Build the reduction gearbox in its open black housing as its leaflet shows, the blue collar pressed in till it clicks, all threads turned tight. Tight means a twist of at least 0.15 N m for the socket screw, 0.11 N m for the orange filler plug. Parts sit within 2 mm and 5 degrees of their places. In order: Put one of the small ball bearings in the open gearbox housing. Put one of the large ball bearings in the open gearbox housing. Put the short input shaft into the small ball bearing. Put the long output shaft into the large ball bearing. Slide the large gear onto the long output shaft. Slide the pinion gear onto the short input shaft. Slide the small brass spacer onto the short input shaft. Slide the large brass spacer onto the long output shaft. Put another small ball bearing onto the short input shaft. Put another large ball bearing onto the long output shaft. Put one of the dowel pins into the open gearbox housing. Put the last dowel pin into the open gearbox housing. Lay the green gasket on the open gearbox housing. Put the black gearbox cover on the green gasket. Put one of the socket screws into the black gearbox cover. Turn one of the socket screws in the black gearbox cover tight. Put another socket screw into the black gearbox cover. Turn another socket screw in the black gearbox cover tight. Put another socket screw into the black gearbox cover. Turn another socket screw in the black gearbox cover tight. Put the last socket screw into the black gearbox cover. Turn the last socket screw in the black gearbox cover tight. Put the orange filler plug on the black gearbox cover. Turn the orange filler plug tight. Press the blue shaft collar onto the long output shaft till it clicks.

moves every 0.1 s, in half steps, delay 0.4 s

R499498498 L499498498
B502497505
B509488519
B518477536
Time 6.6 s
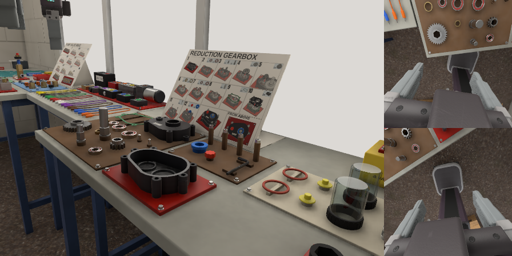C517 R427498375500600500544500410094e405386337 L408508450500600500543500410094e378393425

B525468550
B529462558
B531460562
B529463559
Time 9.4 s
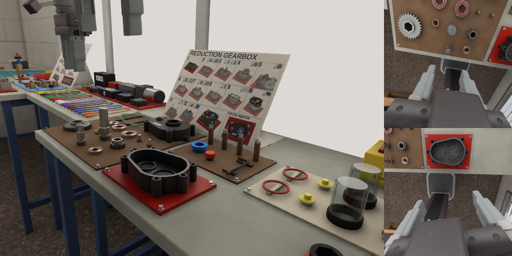C517 R476499359500599512585506448094e446385326 L432522426499600501569501428049e409401410

R579502424506478491500 L511508485
R580504423506478491500 L501502494
R578502423507478493500
R576502424507478493500
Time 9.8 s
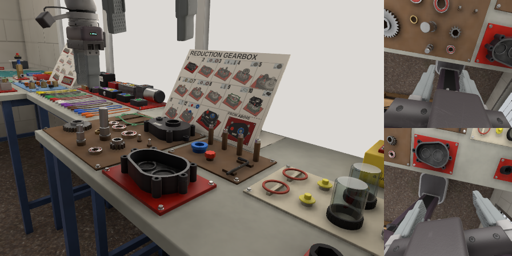C517 R494500343501598519593506464094e453387321 L442528417499600501569501427049e417407406

R569502431506480491500
R560500443504484492500
R544500459503490493500
R529500472502492496500
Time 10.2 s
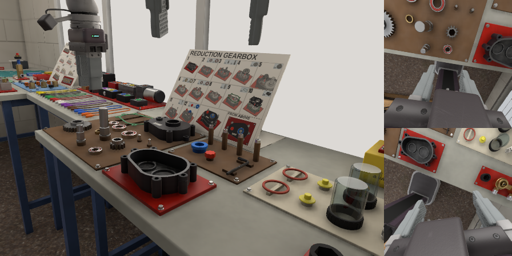C517 R511501326502596526598504480094e466391314 L442529416500600500569500428049e417407406

R512498486500496497500
hold
hold
hold
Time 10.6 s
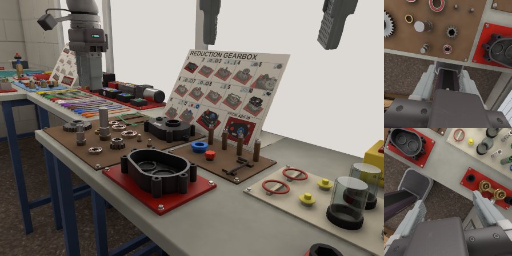C517 R522501317502595530600501490094e474395309 L442529416500600500569500427049e417407406

hold
R497496500 L496498501
R494496499
hold
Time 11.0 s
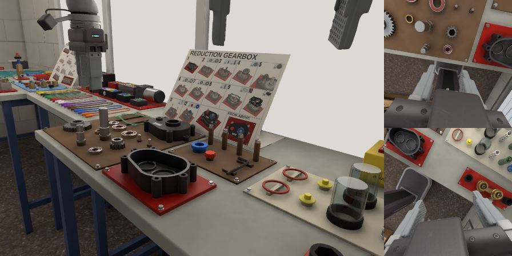C517 R522501316503595530600500490094e474395309 L442529416500600500569500427049e417407406

hold
hold
R496500501 L497500500
R496510501e500514500 L497510500e503510500
R497526500e500530500 L497526500e503524500
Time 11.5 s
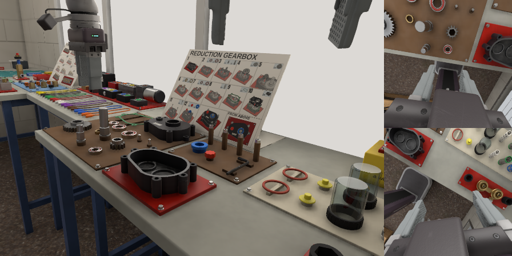C517 R522501316503595530600500490094e474395309 L442529416500600500569500427049e417407406

R498538501e498542501 L496540501e500540500
R498546501e500548500 L498548501e500548500
R496554501e504552499 L498556501e504554502
R496554501e506550498 L497554500e507552503
R497544500e502544499 L497546500e501544502
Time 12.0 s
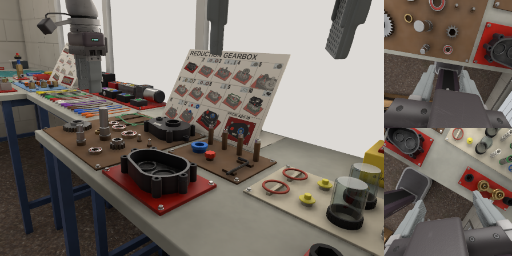C517 R522506316503595530600500490094e474401309 L442533416500600500569500427049e418412406

R497540500e500542500 L497540500e500540500
R496536501e498542501 L496538501e497538500
R496536501e498542501 L496538501e497540500
R496540501e500542500 L497540500e499542498
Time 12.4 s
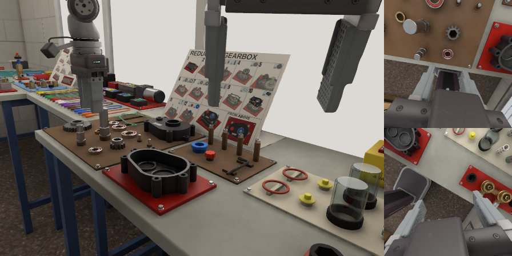C517 R522518316503595530600500490094e475411308 L442545416500600500569500427049e419424406

R497540500e500542500 L497540500e499540498
R497528500e494538502 L498530501e493532497
R497514500e492524503 L497516500e490520497
Le496506498
